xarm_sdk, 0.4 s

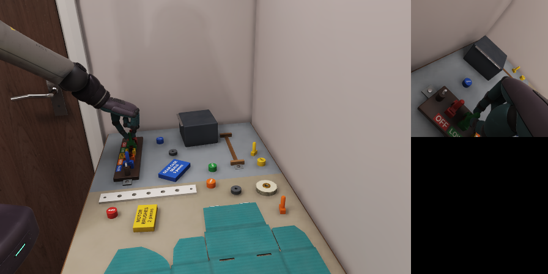R 219 517 65, 4 3 -100, 87 49 6, 0, tips 15 35 124, 16 54 126, 6 45 63, -10 42 56, -22 42 51. Base. Camera 605 -289 483, -16 88 -45, 99 17 -3
arm.set_servo_cartesian([219.4, 517.0, 64.9, 176.8, -0.5, 119.4])
arm.set_gripper_position(0)
arm.move_thumb(14.8, 34.9, 123.9)
arm.move_index(16.2, 54.4, 125.7)
arm.move_middle(6.2, 44.8, 62.6)
arm.move_ring(-9.7, 42.2, 55.9)
arm.move_little(-22.3, 42.3, 50.8)
base.move(0.0, 0.0, 0.0)

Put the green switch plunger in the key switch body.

arm.set_servo_cartesian([219.0, 516.4, 72.3, 176.8, -0.5, 119.5])
arm.move_thumb(16.6, 46.0, 120.4)
arm.move_index(18.1, 42.7, 121.3)
arm.move_middle(6.2, 44.8, 62.4)
arm.move_ring(-9.8, 41.6, 56.6)
arm.move_little(-22.0, 42.3, 50.7)
base.move(-0.2, 0.1, 0.0)
